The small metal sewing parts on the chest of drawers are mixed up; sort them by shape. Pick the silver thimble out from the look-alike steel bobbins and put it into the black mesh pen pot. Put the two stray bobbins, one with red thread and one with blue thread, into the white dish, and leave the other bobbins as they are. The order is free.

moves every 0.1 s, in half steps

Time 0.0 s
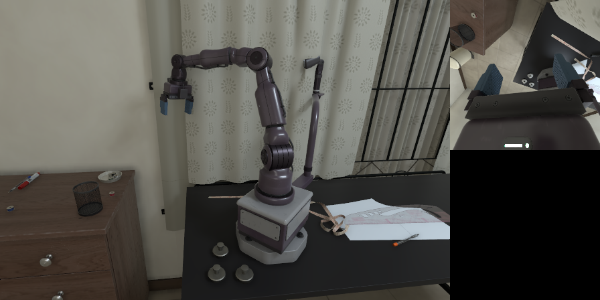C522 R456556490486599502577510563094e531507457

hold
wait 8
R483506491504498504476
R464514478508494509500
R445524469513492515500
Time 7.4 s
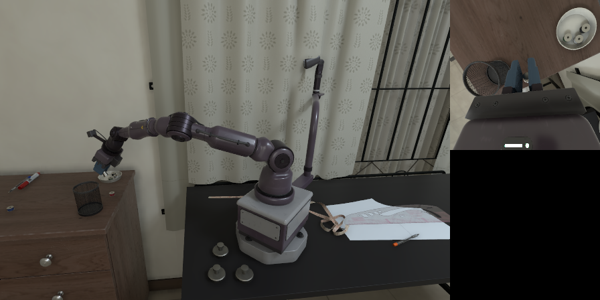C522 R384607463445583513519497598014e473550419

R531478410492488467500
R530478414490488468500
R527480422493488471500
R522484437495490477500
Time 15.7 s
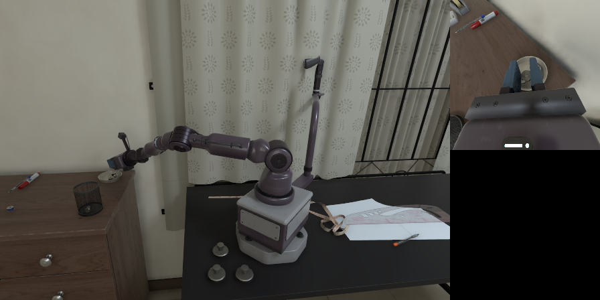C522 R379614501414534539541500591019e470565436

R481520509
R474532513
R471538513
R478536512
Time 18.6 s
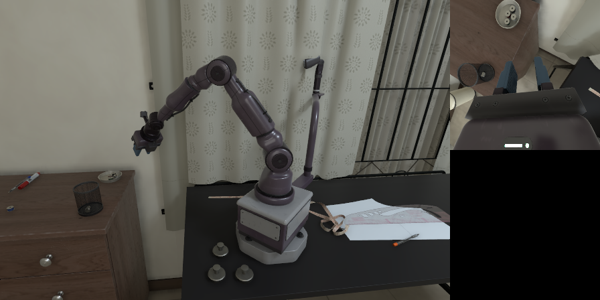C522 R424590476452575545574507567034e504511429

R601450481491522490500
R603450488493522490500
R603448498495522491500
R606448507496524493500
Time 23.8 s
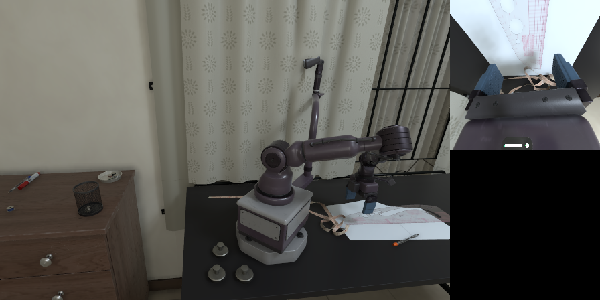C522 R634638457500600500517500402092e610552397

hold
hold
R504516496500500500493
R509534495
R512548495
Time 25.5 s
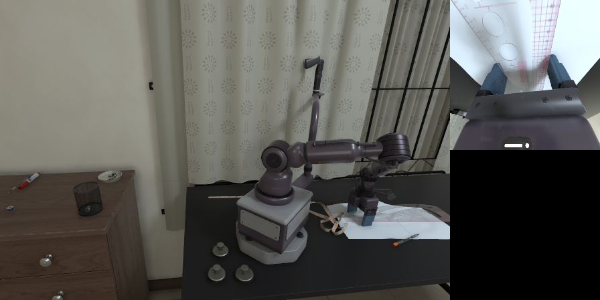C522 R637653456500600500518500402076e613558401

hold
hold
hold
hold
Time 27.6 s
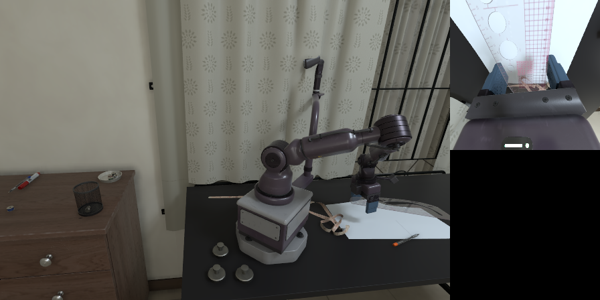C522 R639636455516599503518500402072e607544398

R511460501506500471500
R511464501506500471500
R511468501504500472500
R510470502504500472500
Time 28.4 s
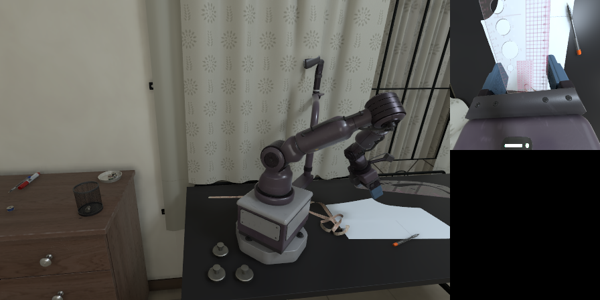C522 R641619456554583510518500402071e598531395

R476430497502500479500
R480444499502500485500
R486464499502500490500
R493482501
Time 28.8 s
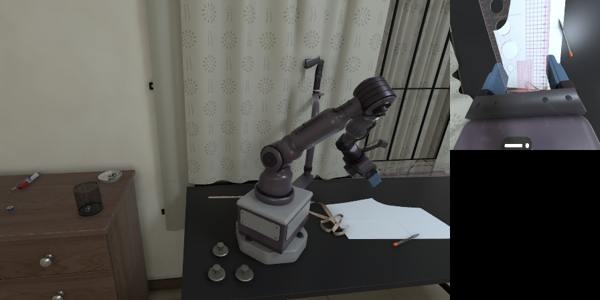C522 R637608455564576512518500402071e589523394

hold
hold
hold
hold
R498484504501502499500e492494497
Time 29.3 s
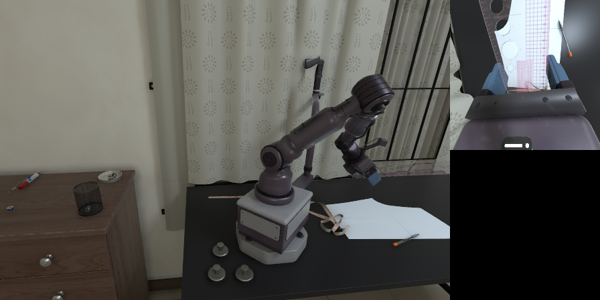C522 R637607456564576512518500402071e588522394

R497464511
R493440517503504500500
R488420522506506503500e437450517
R476406521507502505500e423454502
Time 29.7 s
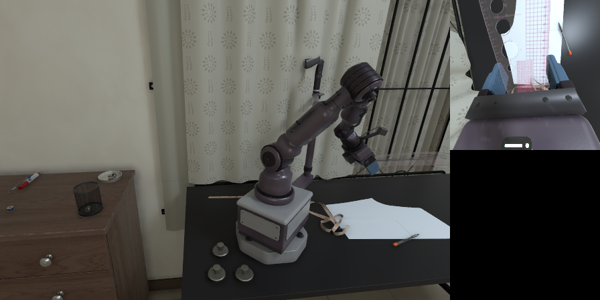C522 R635598458564576511516502401071e580515397

R465402518507496505500e423474478
R456402510506492503500e437498452
R447404504506488503500e455522433
R442408501507486502500e468536426
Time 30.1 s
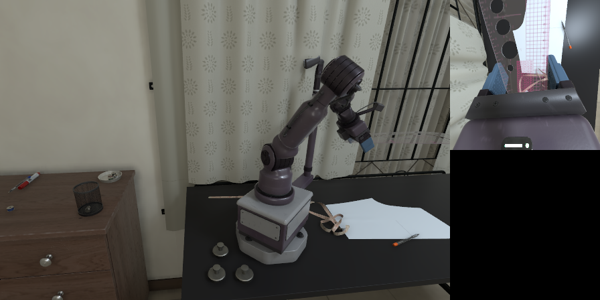C522 R626574461560578518520507402071e566513388

R438410497506484500500
R431414492504482496500
R428420489505480493500
R424426485506478492500
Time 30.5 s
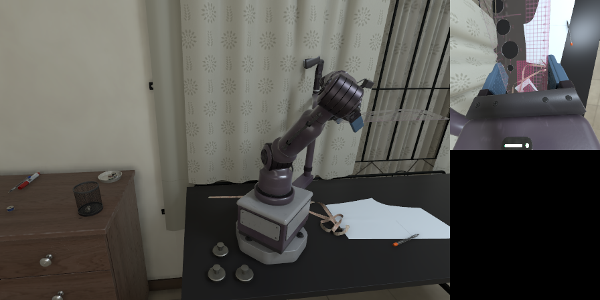C522 R611556460558576529533510406071e561522374

R420428483506478489500
R417432480506478486500
R415436477508476485500
R414440473512476484500
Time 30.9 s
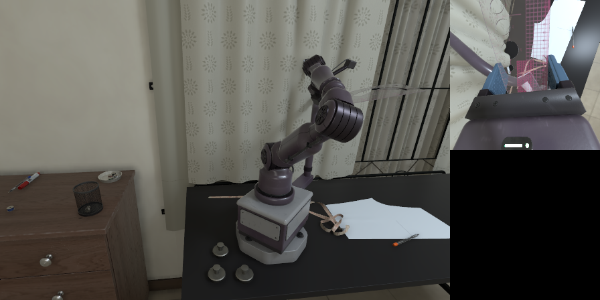C522 R593541456559569542549511414071e559533365

R412446471515476481500
R412452471517474480500
R415456472518474481500
R419460470521474481500
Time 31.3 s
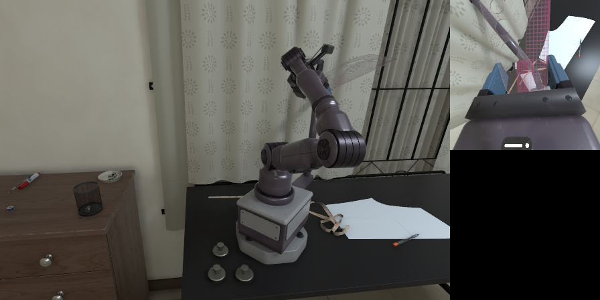C522 R574531450558555560566512426071e559544359

R421466469521474481500
R425472471522474483500
R428476474522472486500
R431478474522470488500
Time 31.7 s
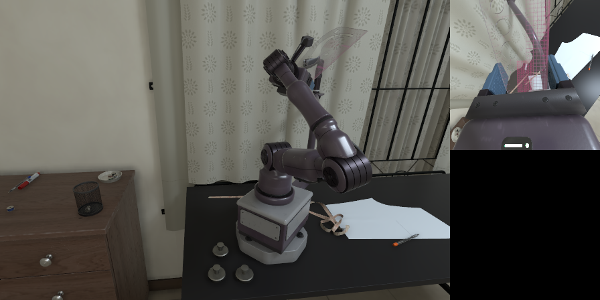C522 R558524444550537578581512442071e563554356

R432482472522470488500e553528508
R433486474520470490500e575512524
R436488474519468491500e583498535
R439490477517466492500e581488542
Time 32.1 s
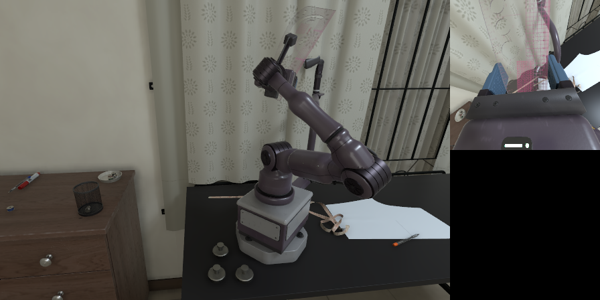C522 R543522439533522592592512464071e576557360

R439490477515464492500e575478548
R439492477513464494500e568468554
R439494480510464493500e561460558
R439496480507464493500e551454562
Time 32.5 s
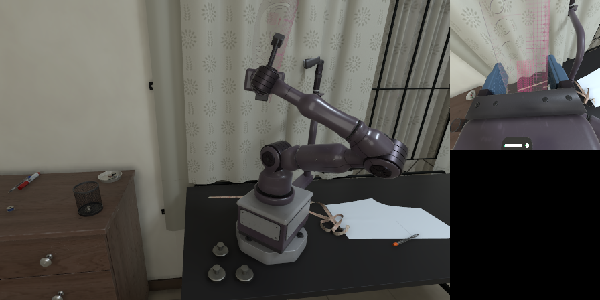C522 R530520434509512599599508490071e590551371

R439498480507462493500e541450563
R439498480506462495500e527462551
R439500480505464493500
R439502477502464493500
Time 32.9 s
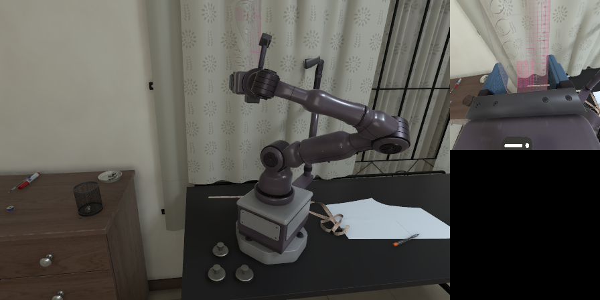C522 R516520429483508598598503517071e596542381

R436502477500464494500
R436504477499462496500
R436504477500464494500
R436506477499464493500
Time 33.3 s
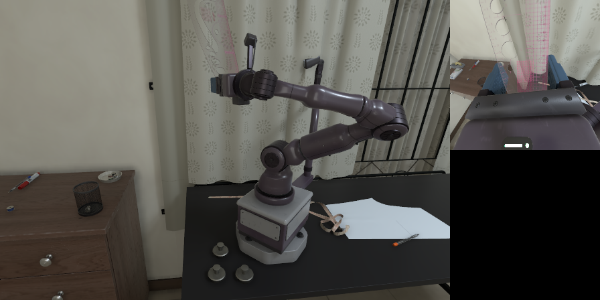C522 R503521424457510590590499543071e596536387

R435508478497464494500
R432510481495464494500
R430512482495466494500
R429514484493466495500e478466514
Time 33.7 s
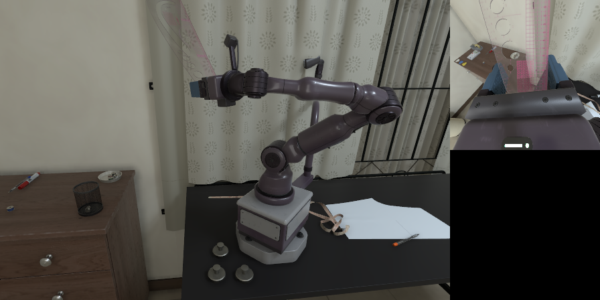C522 R490523420439514578578496562071e593528392

R429516484493466495500
R427520491492468494500
R427526496490468492500
R426528502489468491500
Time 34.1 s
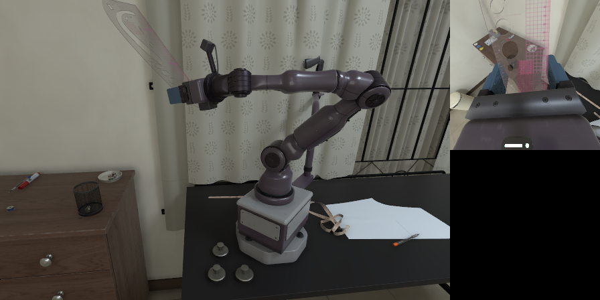C522 R473527417421523557558497582071e586519396

R426530505489470491500
R427536509489470491500
R429540513488472492500
R431544516486472491500
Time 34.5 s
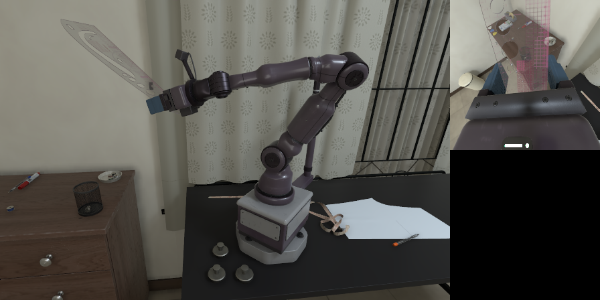C522 R457535418412533535538501593071e574509402

R434546519488474489500
R435550521489474488500
R438552524489476488500
R445548523491478490500
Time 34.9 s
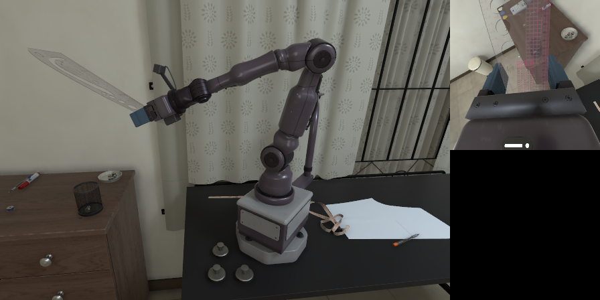C522 R443546422411543515519507598071e557501412

R454540520492482491500
R458536516495484491500
R467526514496488493500
R478518512499494496500
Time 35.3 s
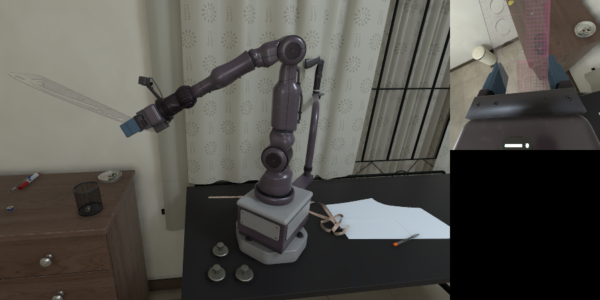C522 R434554425413549502508511599071e544499423

R485510508497496497500e479500522
R487510509497496497500e482500519
R487512506500494497500e481500515
R484510506500494497500e478502509
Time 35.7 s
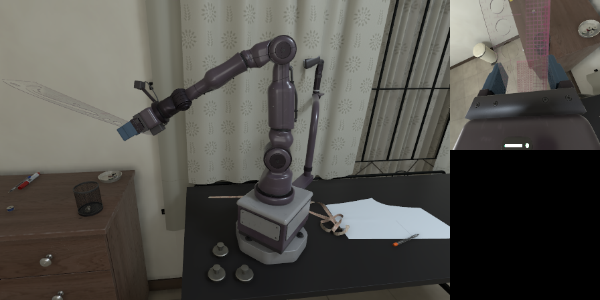C522 R430557427414551499505511599071e540499426

R484510506499494496500
R485512508497494494500
R487510509
R475518511497494494500e464506492
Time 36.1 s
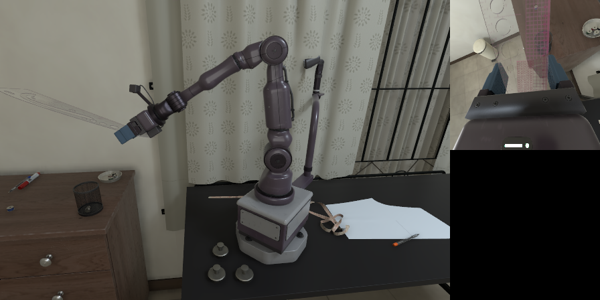C522 R427560428416553495502512599071e535499427

R449538522499486490500e427514485
R426558529501480486500e392526485
R421564541504486483500
R425564549504490483500
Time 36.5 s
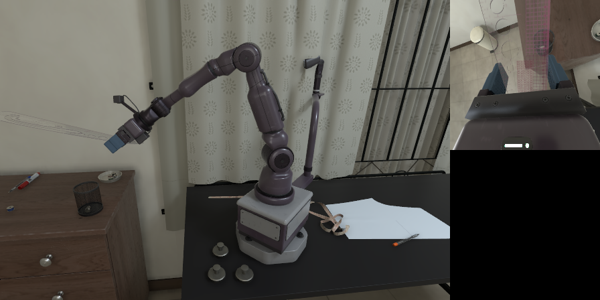C522 R414571433423562486492512599071e516504424

R427566547504490483500
R431564549505492482500
R438556545508492482500
R447552543508492482500
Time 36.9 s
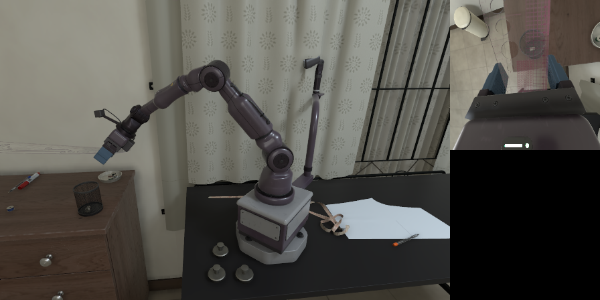C522 R400584443434573484486510599071e495517425

R450550540508492482500
R456546537511492482500
R464540532511492482500
R472536525511494482500
